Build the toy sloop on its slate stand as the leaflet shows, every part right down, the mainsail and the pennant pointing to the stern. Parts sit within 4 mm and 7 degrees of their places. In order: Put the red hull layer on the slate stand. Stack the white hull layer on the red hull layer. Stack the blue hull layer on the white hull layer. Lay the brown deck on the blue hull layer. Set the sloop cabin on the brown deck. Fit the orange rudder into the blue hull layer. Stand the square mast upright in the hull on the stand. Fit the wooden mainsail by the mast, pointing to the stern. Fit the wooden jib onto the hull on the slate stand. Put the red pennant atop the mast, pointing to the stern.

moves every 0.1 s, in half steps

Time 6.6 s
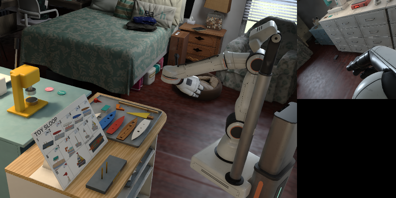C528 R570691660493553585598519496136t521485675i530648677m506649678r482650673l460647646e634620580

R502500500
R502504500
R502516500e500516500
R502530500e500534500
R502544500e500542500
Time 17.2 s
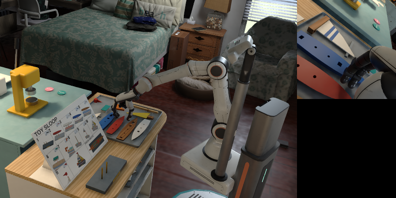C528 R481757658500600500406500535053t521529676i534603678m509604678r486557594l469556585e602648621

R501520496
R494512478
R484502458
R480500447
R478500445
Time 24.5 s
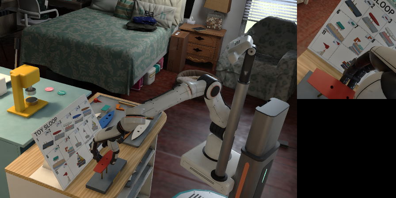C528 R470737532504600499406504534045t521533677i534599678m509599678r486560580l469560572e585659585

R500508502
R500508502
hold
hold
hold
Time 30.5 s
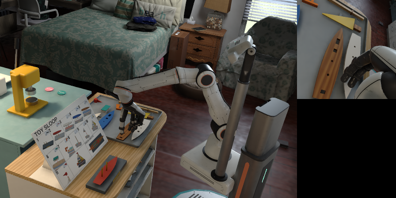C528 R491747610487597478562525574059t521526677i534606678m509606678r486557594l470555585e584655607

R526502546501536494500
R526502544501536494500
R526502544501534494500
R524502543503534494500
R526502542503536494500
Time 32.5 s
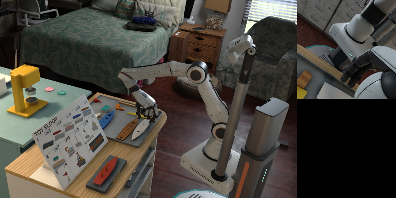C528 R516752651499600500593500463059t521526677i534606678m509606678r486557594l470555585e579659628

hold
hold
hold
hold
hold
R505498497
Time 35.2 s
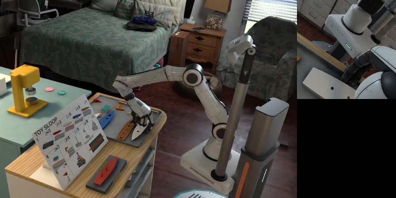C528 R511760640500600500593500463057t521527677i534606678m509605677r486557594l470555585e573662625

Rt500505500i500495500m500496501
Rt500501500i500499500m499500500
Rt500505499i500499500m500499499r500500499l500500499
Rt500509498i500498499m500497498r500500496l500500496
Rt500511498i499496499m500496499l501501496
R502492500r500500496l501501496
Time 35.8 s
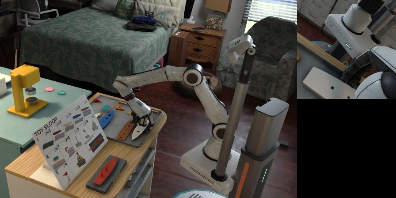C528 R511760640500600500593500463051t522530676i534602678m509603677r486557592l470555582e573662625

R502486502500500500500i500495499m500495499r500500496l501501496
R502476502r500500496
R504472501r500501496l500501497
R504468501r500501496l500501497
R502472498
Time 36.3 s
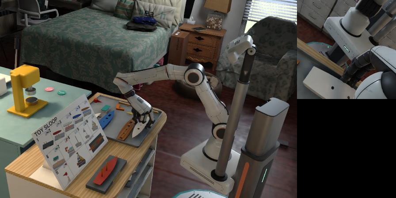C528 R511755640500600500593500463051t521531676i534602678m509603678r486557585l470557577e575661625

R502484500r499501496l500501497
R502494500
hold
Rt501510499r500502498l500501499
R502498498
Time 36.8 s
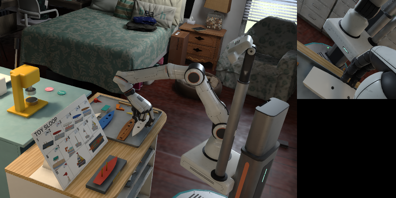C528 R511752640500600500593500463051t521531677i534602678m509603678r486559580l469559573e575661625

R500496492502494502500
R498494481503486505500i499496500r499502499
R496492471504476509500
R493490464504470513500
R490490457504466513500
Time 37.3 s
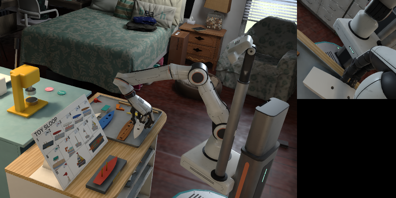C528 R508751634492600503598508482051t522531677i534602678m509603678r485561580l469559573e578658620

R490488457504466513500
R490490457506466511500
R490490457506464511500
R488490455506464511500
R488488455506466509500
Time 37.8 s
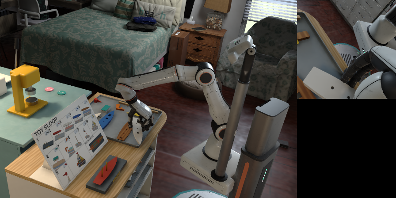C528 R504749621480598504597519516051t522531677i534602678m509603678r485561580l469559573e585654612

R488488457506466509500
R488490457506466509500
R488490457507464507500
R488490457507464507500
R488490457507466505500
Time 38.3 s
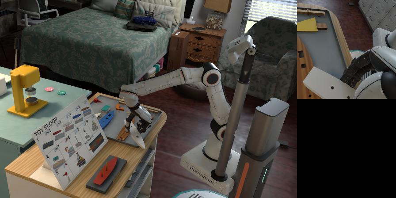C528 R500747610473596502586523545051t522531677i534602678m509603678r485561580l469559573e590652606

R488488457507464505500
R486490457507464504500
R486490455508464502500
R484490456508466502500
R484488456508464502500
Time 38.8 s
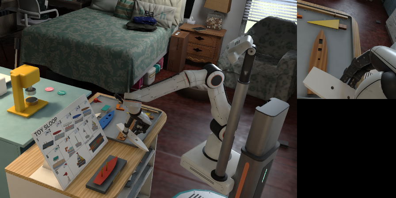C528 R495744597470596500563519576051t522531677i534602678m509603678r485561580l469559573e592652601

R484490456508464500500
R485490454508464500500
R484490456508464502500
R486488457508464502500
R486488457508466502500
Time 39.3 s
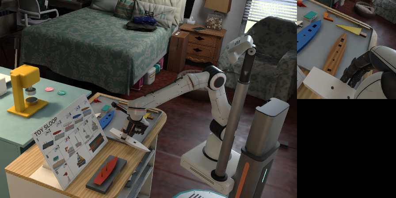C528 R491742584471596498533512594051t522531677i534602678m509603678r485561580l469559573e593652597

R484490456508466502500
R484490456508464502500
R484490458508464502500
R486490457506464503500
R486490457507464504500
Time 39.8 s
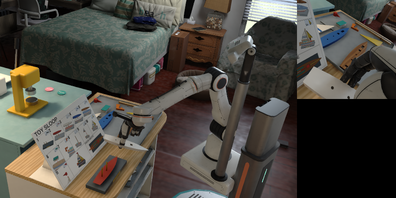C528 R486740571471596496499504600051t522531677i534602678m509603678r485561580l469559573e594652594

R486488457508464502500
R484488456508464500500
R482488456509464498500
R484490458507464497500
R484488458507464495500
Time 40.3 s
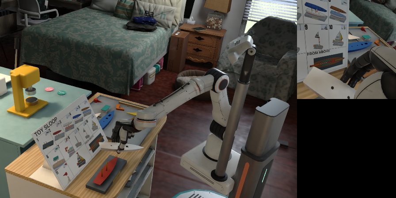C528 R481737559476597495465496594051t522531677i534602678m509603678r485561580l469559573e595653591

R484488458507464495500
R482488458507466493500
R484490458507466493500
R484490458507466493500
R483488460505464493500
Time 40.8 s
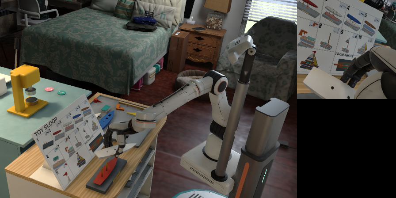C528 R477735548484599497439492579051t522531677i534602678m509603678r485561580l469559573e593654588

R481488460506464491500
R483490460506466491500
R484490458506466489500
R483488460504466489500
R483492460504468489500
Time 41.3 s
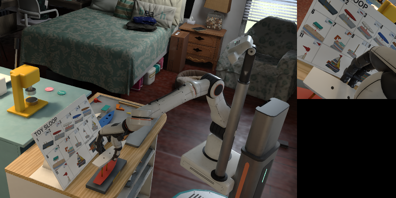C528 R472733535496600501414496551051t522531677i534602678m509603678r485561580l469559573e589657585

R485496464502470490500
R490512478501480494500
R495524493498492498500
R500520500498498500500
R502506502
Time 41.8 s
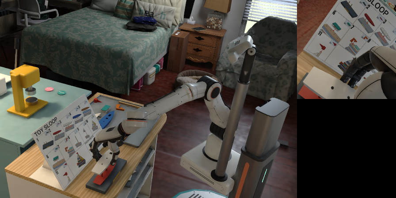C528 R470737531500600503408499540051t522531677i534602678m509603678r485561580l469559573e585660583

hold
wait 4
R500496502
hold
R502498502
hold
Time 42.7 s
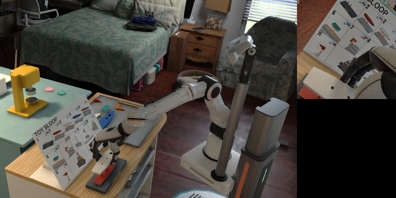C528 R471737531500600502408499540051t522531677i534602678m509603678r485561580l469559573e585660583

R502498502
R502500502
R502506502498498500500t499509498
R502508502
R502508502
R502508502
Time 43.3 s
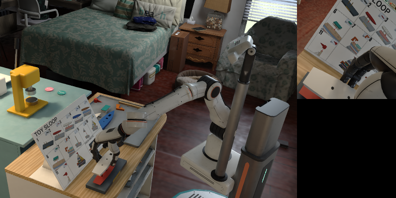C528 R470738531500600501408500539051t521531676i534602678m509603678r485561580l469559573e585659583

R502508502500500502500
R502506502
hold
hold
R502516502
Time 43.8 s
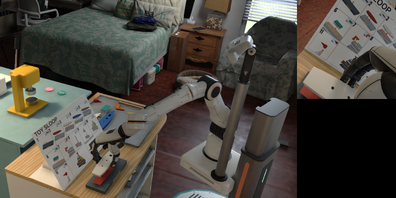C528 R470740531500600501408499539051t521531676i533602678m509603678r485561580l469559573e586659583

R502534500502502498500
R502544500
R500540500
R502532502t501509499
R502520502
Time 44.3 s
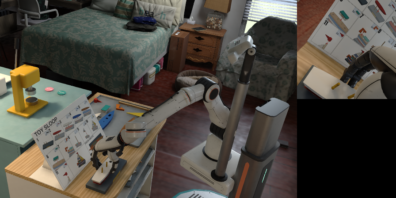C528 R470750531501600502408500540051t521531676i533602678m509603678r485561580l469559573e583661582

R502508502
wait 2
Rt500505499i500498499m500497499
Rt499500500i500499500m500499500
Rt500499500i500501500m500501500
Rt500498500i500502500m500502500
Rt500498500i500503500m500503500
Rt500497500i500503500m500503500
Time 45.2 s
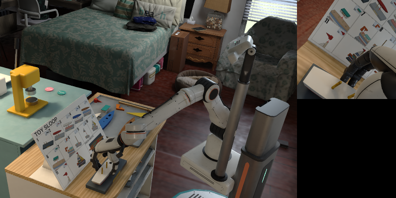C528 R470751531500600502408499540056t521528677i534605678m509606678r485561580l469559573e583661581

Ri500504500r500499502l500499502
Ri500502500r500500505l500500504
Rr500499506l500498505
Rr500499504l502497508
R502488500r501496506
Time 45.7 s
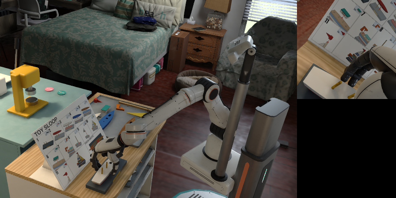C528 R470751531500600502408499540060t521526677i534607678m509608678r485560586l469557579e583661581

R502470502r500498507l501499505
R503446507500500502500r500498505
R505424515499500504500r500500503l500500502
R511424539496500511500r500500502
R517440571493500523500
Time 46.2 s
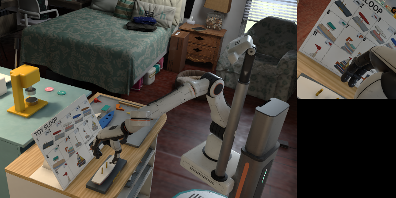C528 R471737535496600501408496540060t521526677i534607678m509608678r486557593l469556584e589657586

R524456594492500529500
R525464601492498529500
R522468604495498526500
R520470606500500520500
R516472605504502513500
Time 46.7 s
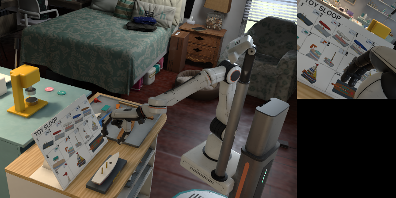C528 R476726565470595495412474539060t521526677i534607678m509608678r486557594l469556585e612646605

R512474606505502507500
R505478609505500505500
R503484609508500502500
R501490610508502500500
R495494611506502499500
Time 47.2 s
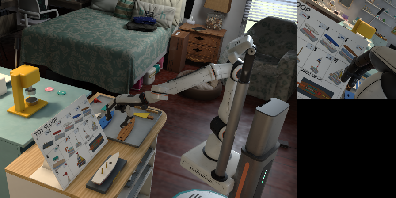C528 R476722594467595500412470538060t521526677i534607678m509608678r486557594l469556585e624645612

R489500608505500495500
R484508601506500491500
R480514592504500489500
R476522589503500486500
R470530582501500484500
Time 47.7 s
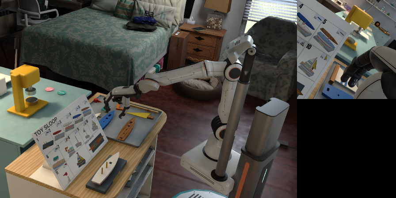C528 R470726620478598502409479536060t521526677i534607678m509608678r486557594l469556585e619645612

R461542576501502484500
R455554573501502484500
R450564570499500484500
R448566567499500484500
R449566561499500485500
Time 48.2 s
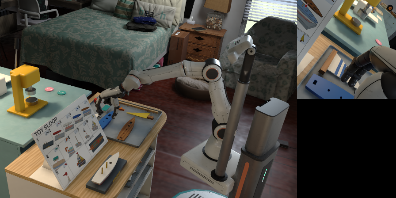C528 R458743639496600500407496536060t521526677i534607678m509608678r486557594l469556585e594650617

R460560547498500489500
R479550526
R494530509
R502512500
hold
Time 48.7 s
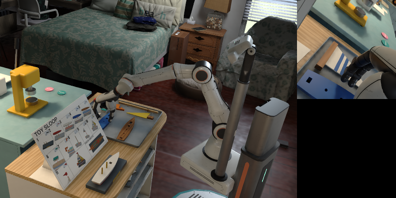C528 R453753644499600499407500536060t521526677i534607678m509608678r486557594l469556585e583655620

hold
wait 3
R502496498
hold
hold
hold
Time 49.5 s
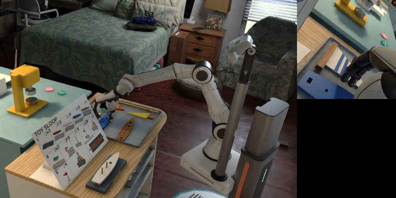C528 R453752644499600500407499536060t521526677i534607678m509608678r486557594l469556585e583655620

R502516500500496500500
R500534502500494498500
R500536502
R500520500
R502508498500500502500
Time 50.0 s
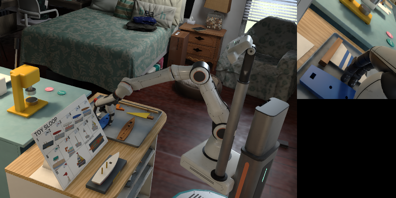C528 R453759644500600500406500533060t521526677i534607678m509608678r486557594l469556585e581657621

hold
hold
hold
Rt500505500i500495500m500495500
hold
Rt500505500i500495500m500495500
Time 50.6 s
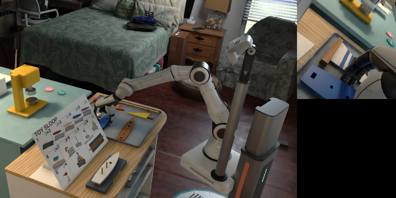C528 R452760644499600500406500533055t521528677i534604678m509604678r486557594l469556585e581657621

Rt500502500i500499500m500499500
R504498501t500506499i500498499m500498499r500500498l501500498
Rt501510498i499496499m499496498r500500496l501501496
R504494501i499495499r500500496
R502488500t501510499i499494500m500494499r500500496l501501496
R502480500i500494499r500500496l501501497
R502472498m500495499r500501496l501501497
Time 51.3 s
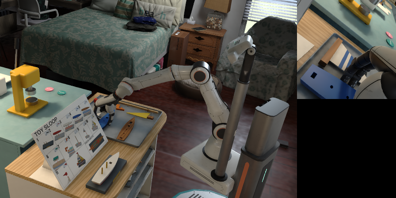C528 R453759644500600500406500534053t521529677i533604678m509604678r486557588l470557580e581657621

R502468498t500510498r500501496l500501497
R502468500
R502478500r500501496l500501497
R504490501
Rr499501497l500501497
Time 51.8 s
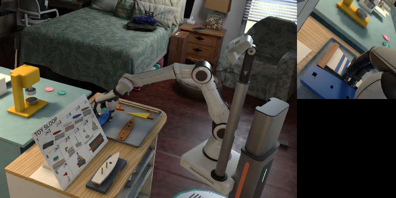C528 R453752644499600500406500534053t521529677i534603678m509604678r486558583l469559575e583656620

Rr499502498
hold
R509490494
R523476486r500501499
R541458476501500504500
